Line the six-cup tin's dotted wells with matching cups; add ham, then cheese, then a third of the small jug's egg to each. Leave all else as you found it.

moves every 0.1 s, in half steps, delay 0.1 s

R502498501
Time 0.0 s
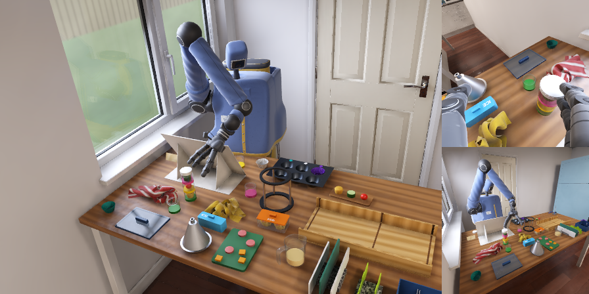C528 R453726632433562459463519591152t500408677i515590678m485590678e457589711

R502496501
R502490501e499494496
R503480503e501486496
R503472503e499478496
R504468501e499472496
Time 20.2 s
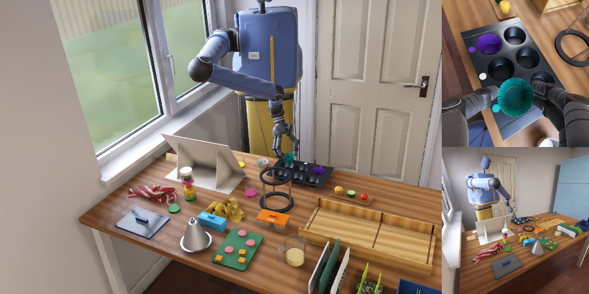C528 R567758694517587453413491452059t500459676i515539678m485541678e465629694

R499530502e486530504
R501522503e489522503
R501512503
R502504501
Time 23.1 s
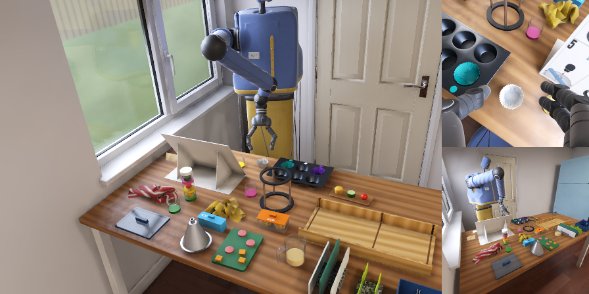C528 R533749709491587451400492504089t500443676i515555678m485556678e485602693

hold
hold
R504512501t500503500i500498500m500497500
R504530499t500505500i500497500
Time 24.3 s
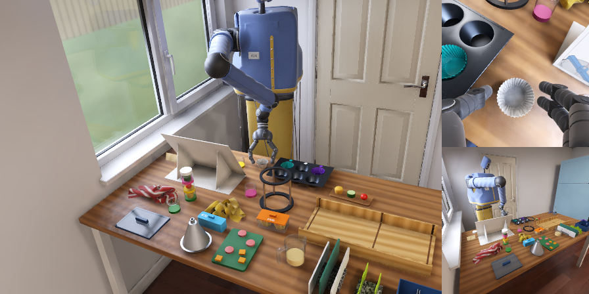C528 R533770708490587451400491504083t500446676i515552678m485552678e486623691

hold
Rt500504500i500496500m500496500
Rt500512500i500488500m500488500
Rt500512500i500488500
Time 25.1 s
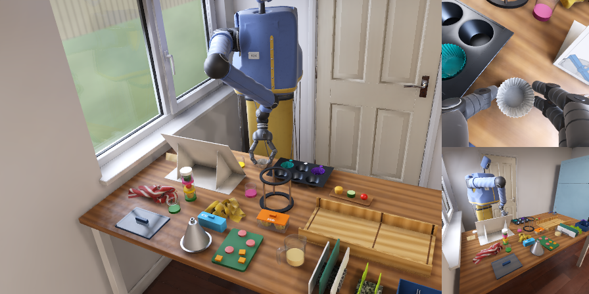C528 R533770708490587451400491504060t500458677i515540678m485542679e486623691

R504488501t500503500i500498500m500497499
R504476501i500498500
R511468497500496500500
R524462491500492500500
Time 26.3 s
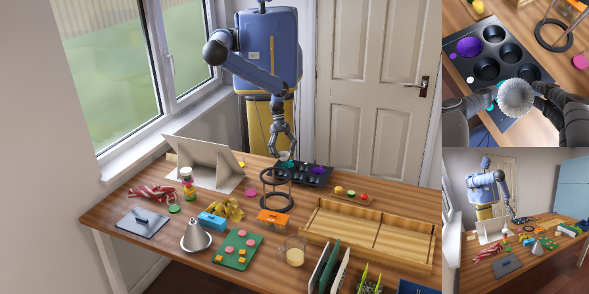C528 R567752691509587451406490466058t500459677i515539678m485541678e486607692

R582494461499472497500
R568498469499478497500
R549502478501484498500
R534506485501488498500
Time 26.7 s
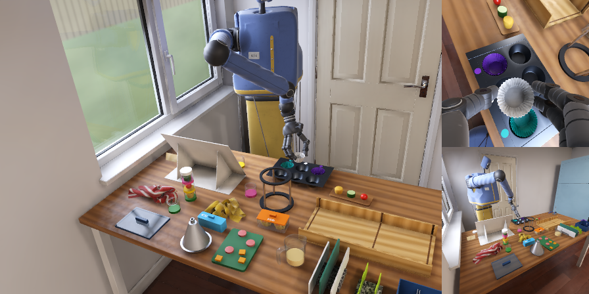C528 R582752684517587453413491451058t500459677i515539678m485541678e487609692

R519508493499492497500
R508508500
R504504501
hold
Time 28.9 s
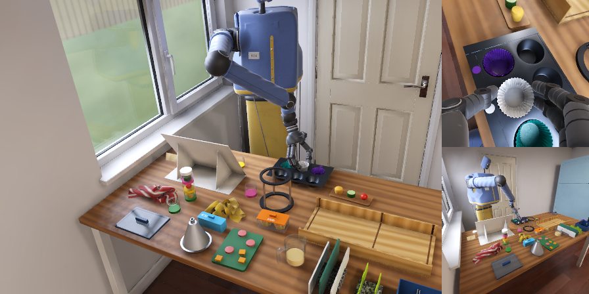C528 R584764682519586453415491448060t500458677i515539678m485542678e487620691

R502492501t500492500i500509500m500508500
R500480500t500487500i500513500m500511500
R500464500
R497442495t500494500e490446505
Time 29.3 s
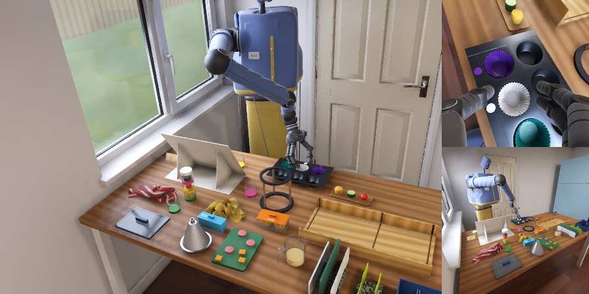C528 R584761682520586453415491448081t500448677i515550678m485551678e487618691

R495426490e483438507
R495434490e474448509
R493456489
R496476492
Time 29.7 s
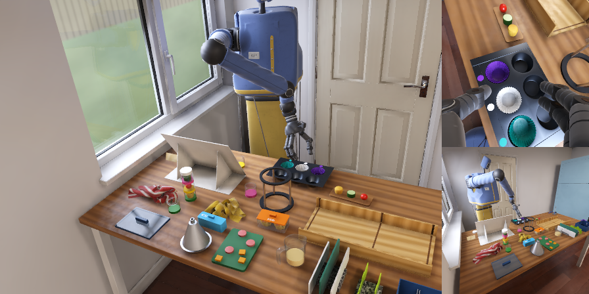C528 R582748680520586453415491448087t500444677i515554678m485554678e484606692

hold
R503500503
hold
hold
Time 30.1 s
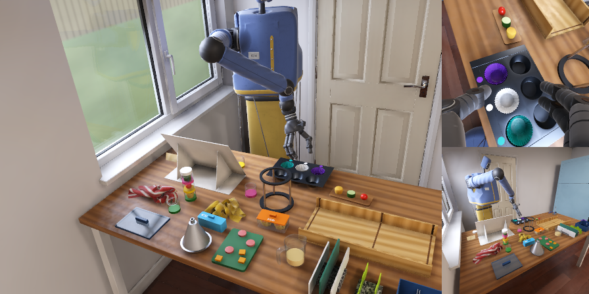C528 R582746679520586453415491448087t500444677i515554678m485554678e483604693

hold
B501499503
B504496511
B509492522
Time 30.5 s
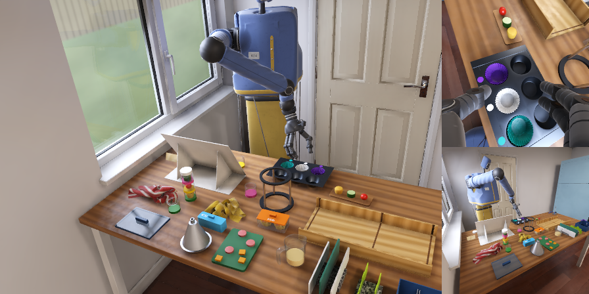C528 R583746679520586454416491447087t500444677i515554678m485554678e484604691

B515487534
B519483546
B523480555
B527478562
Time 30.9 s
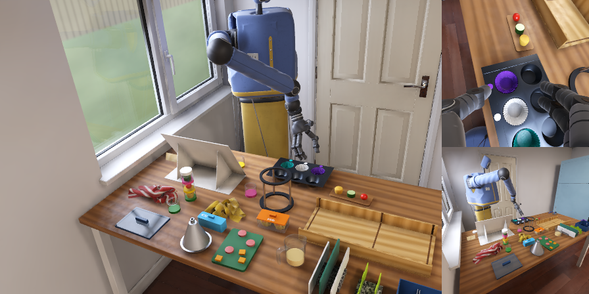C528 R594746677525586456422491438087t500444677i515554678m485554678e491604681

B530476568
B531474573
B533473577
B533473576
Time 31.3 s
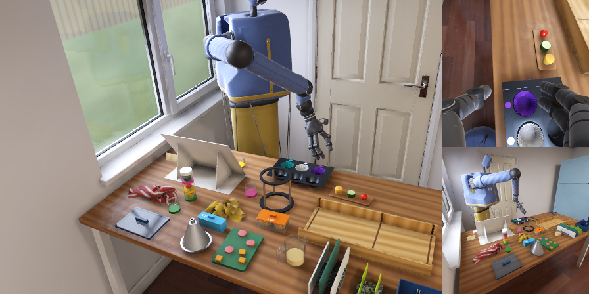C528 R617746678535586464439491421087t500444677i515554678m485554678e520604654

B533474575
B531475571
B528477566
B525479559
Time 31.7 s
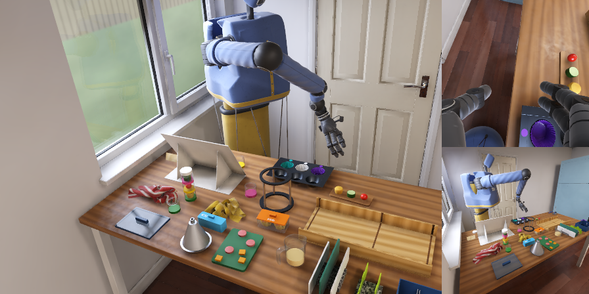C528 R637746683542586472458491410087t500444677i515554678m485554678e548604639

B521482550
B517485540
B512489529
B507494517
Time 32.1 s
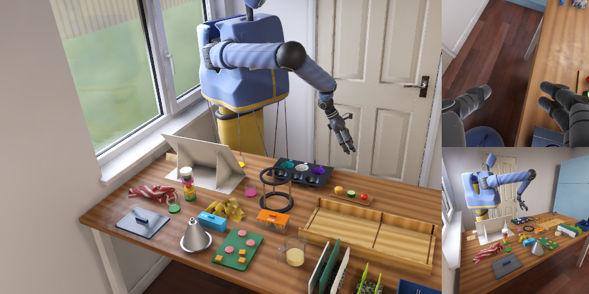C528 R647746687545586477469491405087t500444677i515554678m485554678e563604634

hold
hold
hold
hold
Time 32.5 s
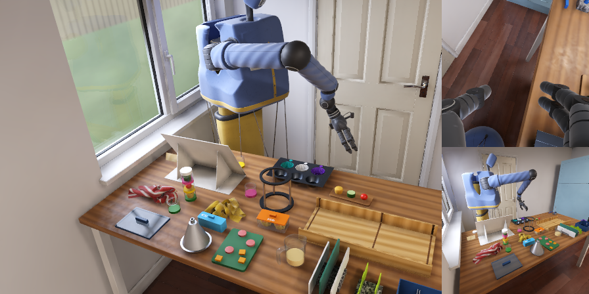C528 R649746689545586478471491405087t500444677i515554678m485554678e567604633

hold
Rt500499500i500501500m500501500
Rt500492502i500508502m500507502
Rt500480503i500520503m500520503
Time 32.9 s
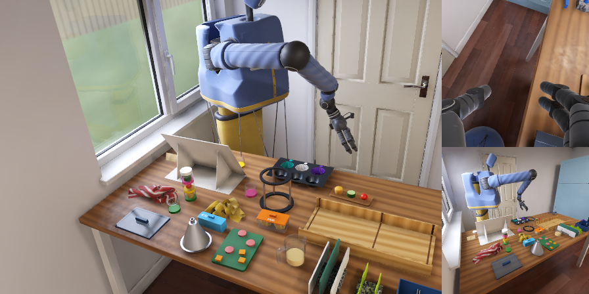C528 R649746688545586478471491405092t500442677i515556679m485556679e566604632

Rt500470500i500525501m500524501
Rt500476499i500522499m500522499
Rt500484497i500515498m500515498
Ri500511498m500511498
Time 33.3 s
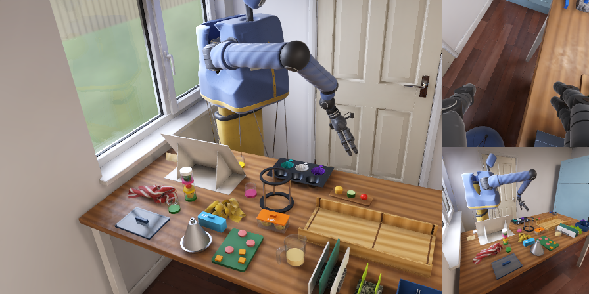C528 R649746688546586478471491405150t500411678i515584680m485584680e566604632

Rt500496499
hold
R499496502t500506500i500494500m500495500
R494490494500502500500t500512500i500488500m500489500
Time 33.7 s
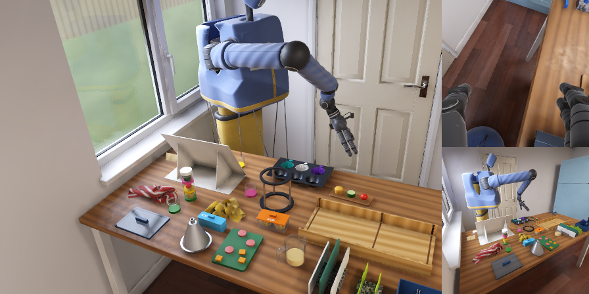C528 R649746688545586478471491405152t500409677i515588679m485588679e566604632

R488480484500506500500t500511500i500489500m500489500
R480468471502508501500t500509499i500490499m500490499
R471458458502510501500t500507499i500490499m500490499
R462446442502514501500t500507500i500489500m500490500
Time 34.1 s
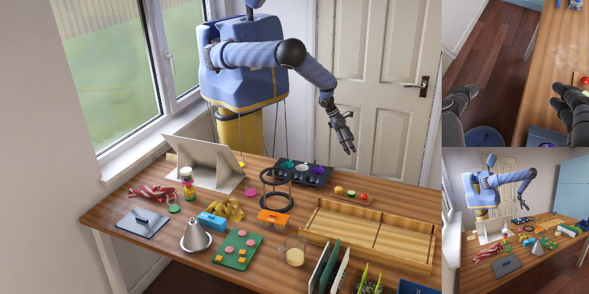C528 R644740681544587477465492407127t500423677i515573678m485573678e559598629

R453440431502518501500t500507500i500488500m500489500
R445438422502522501500t500507500i500488500m500488500e412446466
R441442414502522501500t500508500i500488500m500489500e405448468
R435452413504524501500t500508500i500488500m500488500e401460469
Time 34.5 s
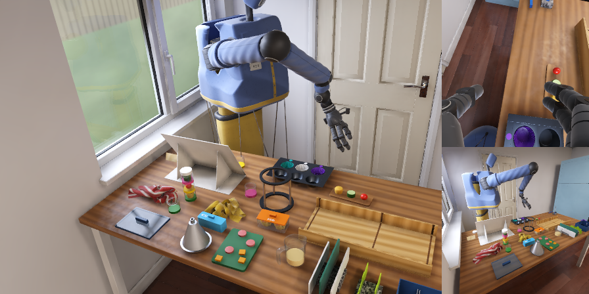C528 R632727664541587472452495413104t500432677i515558678m485559678e540587622

R431464411504526499500t500508500i500495500m500495500e395474467
R426476408503526499500t500509500i500495500m500495500e394484469
R422486407504526501500t500509500i500497500m500496500
R420492406504528501500t500509500
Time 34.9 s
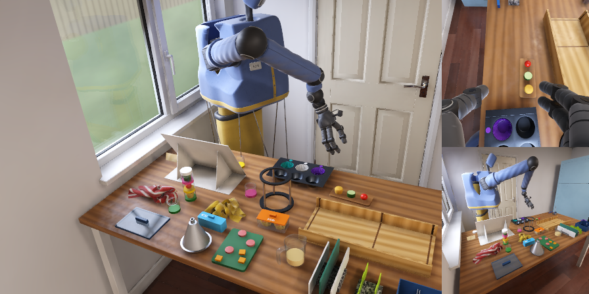C528 R615722643535588468435498424086t500443677i515551678m485552678e517582615

R420496406503528499500t500501500i500496500m500496500e392506477
R419498405503528499500t500501500i500499500m500499500e391508480
R418496407503528499500t500503500i500498500m500498500e393506487
R415496409503528499500t500511499i500494499m500493499e394508492
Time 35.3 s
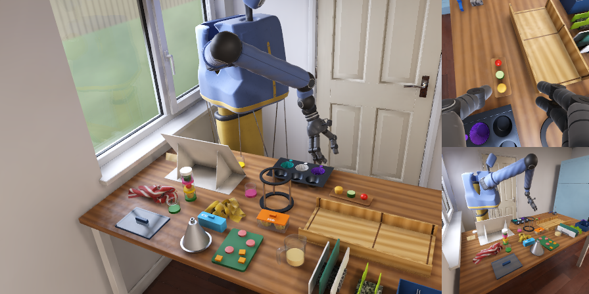C528 R599722624530588464422501437081t500446677i515549678m485549678e499583612

R412496412503526499500t500501500i500501500m500500499e390512495
R409496415503526499500t500499500m500502500e396516499
R406498420503528499500e396516503
R402498423503528499500e393514508
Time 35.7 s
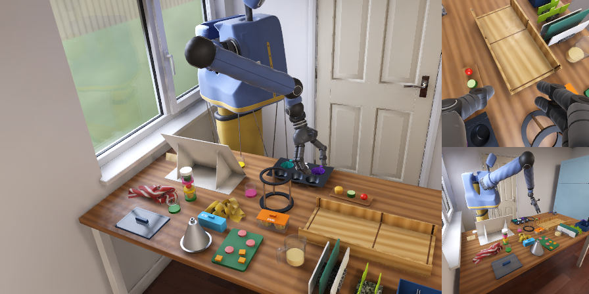C528 R576722601523589461410504457077t500449677i515549678m485549678e469585611

R399498428503528499500e393514513
R396494432503528499500e394518517
R393496433501528498500e395522520
R393498433501528496500e402522524
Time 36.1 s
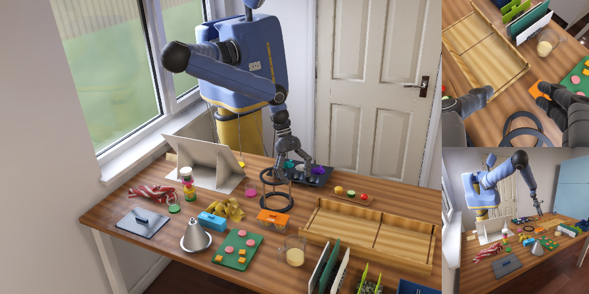C528 R553722585516590459403507477077t500449677i515549678m485549678e446588615

R393496433501528496500e406522527
R394500436503528499500e412526527
R398502437501526498500e414540528
R403508440501526498500e406578527
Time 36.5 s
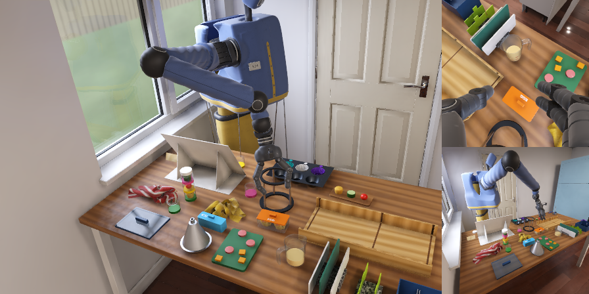C528 R532722572511590459401510495077t500449677i515549678m485549678e430592620

R402514446501526496500e407594530
R400522450501524498500e421578532
R407524454499522497500e438554531
R420524462499520497500e450552526
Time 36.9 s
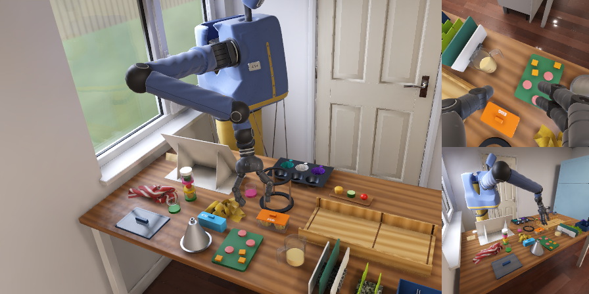C528 R507728558505591458402513516077t500449677i515549678m485549678e408610628

R430522468499516497500e457544524
R439522475501514498500e466530521
R454514479498512499500
R470510489498508499500
